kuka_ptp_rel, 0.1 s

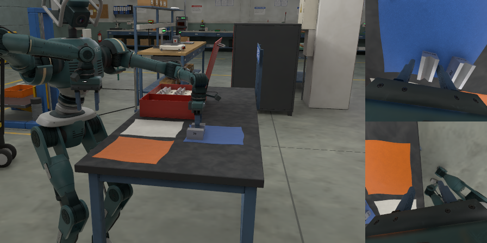R joints 122 47 -113 127 -72 79 -56, 344 -162 161, 0 0 -100, -76 -65 0, 59. L joints 74 36 -75 69 76 -90 60, 570 260 33, 0 0 -100, 49 -87 0, 57. Torso joints 386. Base. Camera 1499 -964 503, -62 74 -28, 77 64 1

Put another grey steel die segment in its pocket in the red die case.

L: PTP_REL {A1 -0.12, A2 -0.03, A3 0.18, A4 -0.25, A5 0.35, A6 -0.01, A7 -0.23}
L: GRIP(16.5)
